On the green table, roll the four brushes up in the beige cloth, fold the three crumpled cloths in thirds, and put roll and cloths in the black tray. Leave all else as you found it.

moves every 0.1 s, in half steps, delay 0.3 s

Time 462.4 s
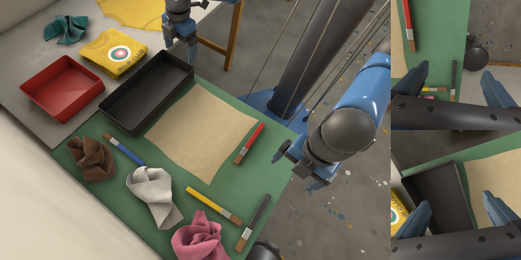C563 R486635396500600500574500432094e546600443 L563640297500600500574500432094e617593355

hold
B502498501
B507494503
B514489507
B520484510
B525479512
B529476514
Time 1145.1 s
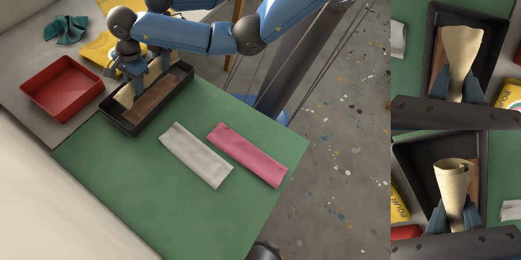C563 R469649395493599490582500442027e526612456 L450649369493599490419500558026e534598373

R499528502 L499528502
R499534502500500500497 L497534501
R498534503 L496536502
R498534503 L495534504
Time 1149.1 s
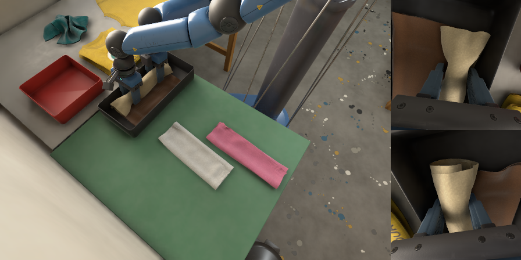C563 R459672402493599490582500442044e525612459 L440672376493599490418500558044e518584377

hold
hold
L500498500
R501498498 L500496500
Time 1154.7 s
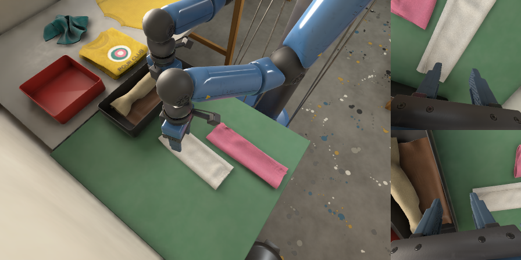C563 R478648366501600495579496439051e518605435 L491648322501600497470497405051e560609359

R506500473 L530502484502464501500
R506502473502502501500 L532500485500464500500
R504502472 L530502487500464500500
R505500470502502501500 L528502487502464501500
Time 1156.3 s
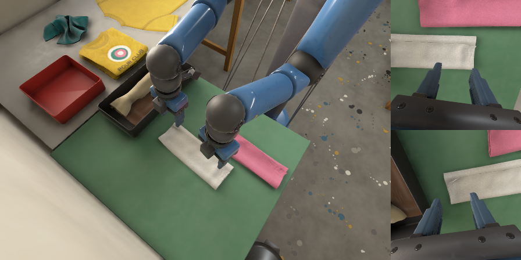C563 R482650342501600500576499435051e515592416 L514650311500600500567500425051e572612361

R501500491 L507500497500492500500
hold
hold
hold
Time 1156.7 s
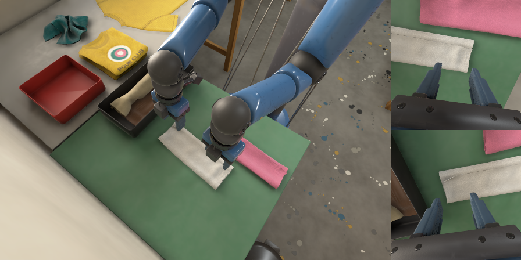C563 R483650339500600500576500435051e514589412 L517650310500600500575500434051e574612361

hold
L500500500
R500510500e502512501 L500510500e500510500
R500526500e502528501 L500526500e500526500
R502540501e502540501 L500540500e500538500
R500546500e502542501 L500544500e500542500
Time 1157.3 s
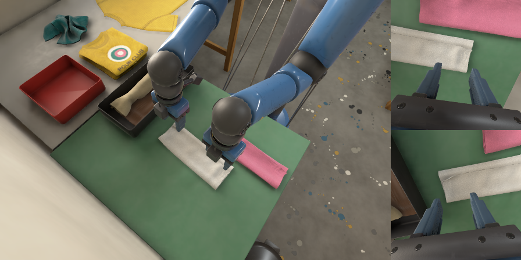C563 R483651339500600500576500435051e514589412 L517651310500600500575500434051e574612361

R500542500e500542500 L500542500e500542500
R500530500e500540500 L502532501e498538499
R500514500e502524501 L502516501e498522499
L500502500
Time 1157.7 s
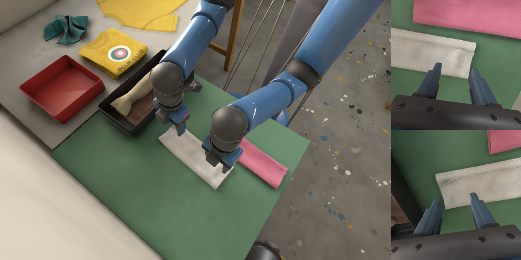C563 R483661339500600500576500435051e514599412 L517661309500600500575500434051e574622362

hold
hold
hold
R500508500 L500508500
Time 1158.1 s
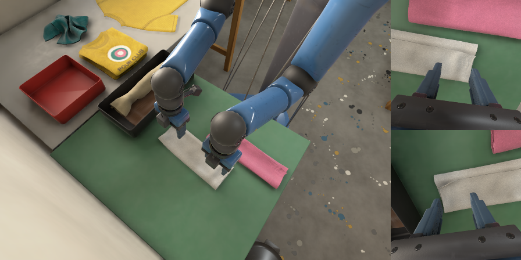C563 R483663339500600500576500435051e514602412 L517663309500600500575500434051e574625361

R502518501 L499516502
R502524501 L501524503500498500500
R503526499 L502526501
R503526499 L500528500
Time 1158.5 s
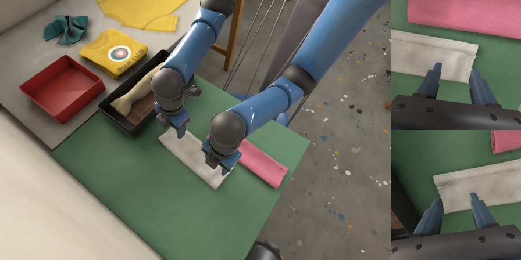C563 R483664339500600500576500435051e514601412 L517664310500600500575500434051e574625362

R502526501499500502500 L499526502
R502522501 L501522503
R502516501 L502516501
R500506500 L500508500
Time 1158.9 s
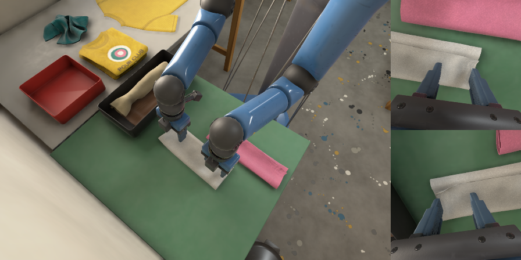C563 R483670339500600500576500435051e514601412 L517670310500600500576500435051e575625362

hold
hold
hold
R500504500 L500502500
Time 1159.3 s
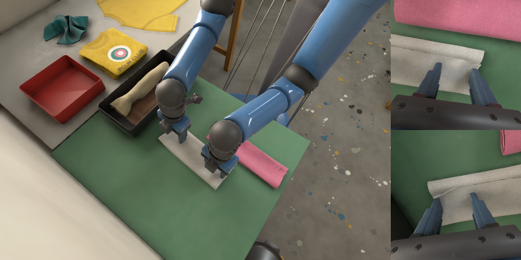C563 R483673339499600500576500435051e515601412 L517673310500600500576500435051e575625363

R500508500 L500504500
R500508500 L500506500
R500508500 L500506500
R500508500 L502506501
R502508501498500499495 L502506501500500500495
R503510499 L499506502
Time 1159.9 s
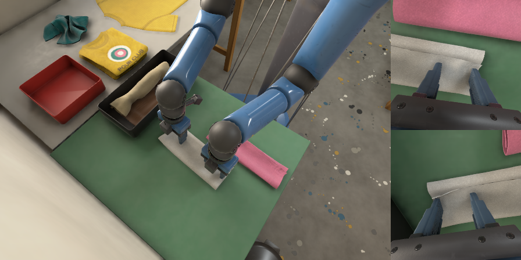C563 R483674339500600500576500435051e514601411 L517674310500600500576500435051e575625363

R504508498 L496506502
L496506502500500500505
R505508496501500498495 L496506502502500501505
L496508502502500501505
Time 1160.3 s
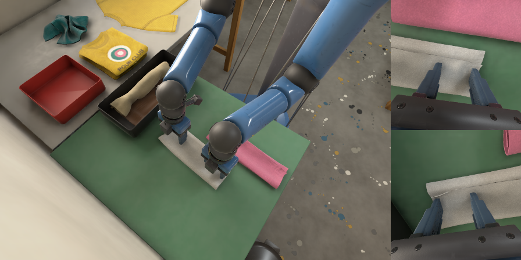C563 R483675339499600499576500434051e514601411 L517675310500600500576500435050e575625363

R505506496498500499495 L496506502503500499505
R505508496 L495506504502500501505
R504508498501500498495 L495508504502500501505
R504508498 L497506505500500500505
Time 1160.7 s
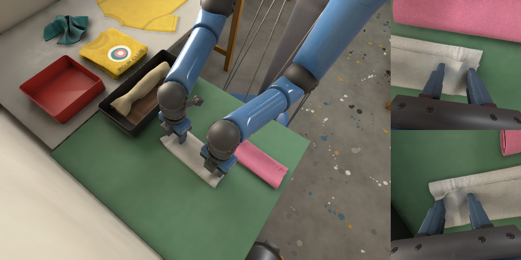C563 R484675338499600500576501434041e514600410 L516675310500600500576500435041e575625363

R504508498498500499495 L497506505500500500505
R505506496498500499500 L495508504502500501505
R506508499501500498495 L495508504503500499505
R505508496 L495506504503500499505
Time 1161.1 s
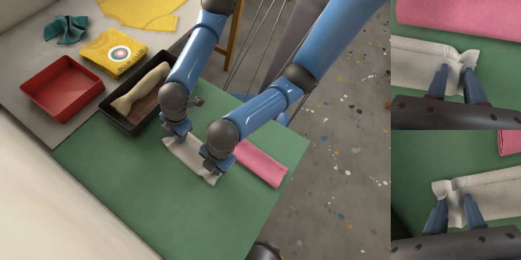C563 R485675338499600500575501434032e515599410 L516675311500600499576499435031e575625363

R505508496500500500495 L498506503502500501505
L498508503502500501505
R506508499499500497495 L497506505500500500505
R506508499 L495506504500500500505
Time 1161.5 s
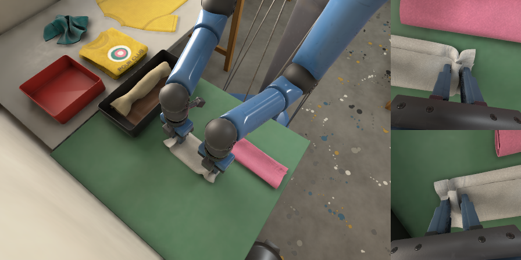C563 R486675337499600500576501434022e515599409 L515675312501600500576500435022e575625363

R504508498501500498496 L495508504502500501505
R505508496 L495506504
R505508496500500500497 L498506503502500501505
hold
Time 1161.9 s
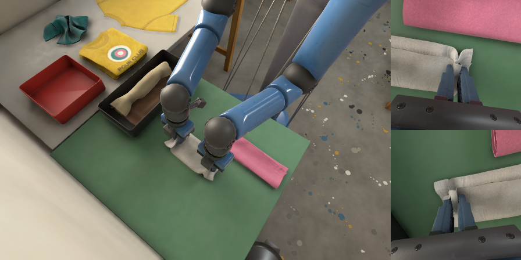C563 R486675336499600500576500434012e515599409 L514675313500600500576500435012e575625363

R503508499499500497497 L499508502501500498500
hold
R502508501
hold
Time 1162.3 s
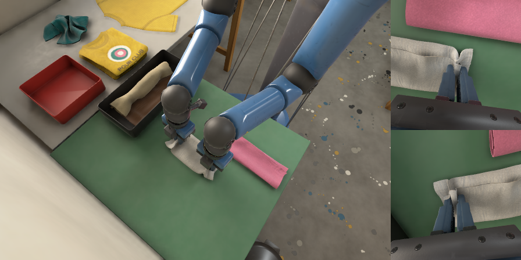C563 R487675336499600500575501434011e515598408 L514675313500600500576500435011e575625363

hold
hold
R502502501 L500502500
R502496501 L500494500
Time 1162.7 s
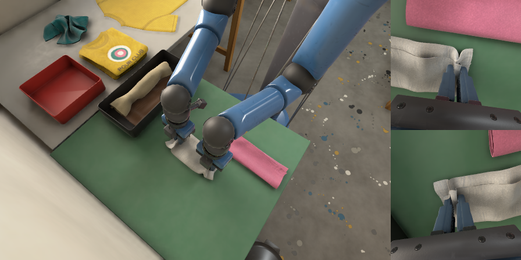C563 R487675336500600500575500434011e515598408 L514675313501600500576499435011e574625363

R501488503 L501488498
R499478502 L501480498500500500505
R499472504 L501472503500502500500
R499468509500502500500 L499468504500504500500
R497466512500506500500 L495466504500504500500
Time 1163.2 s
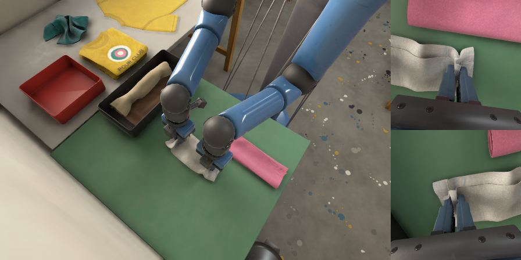C563 R487673336500600500575500434011e515599409 L514673313501600500576500435011e574625363

R496466514500506500500 L492466504500506500500
R497472512500504500500 L494470506500506500500
R497480508500504500500 L494478506500504500500
R498490506 L498488503
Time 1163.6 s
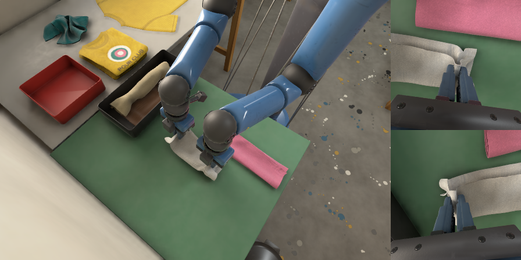C563 R486666338500600500574500433011e516602412 L513667313500600500575500433011e573625362

R501496503
hold
hold
R499510497500498500495 L501510498500498500490
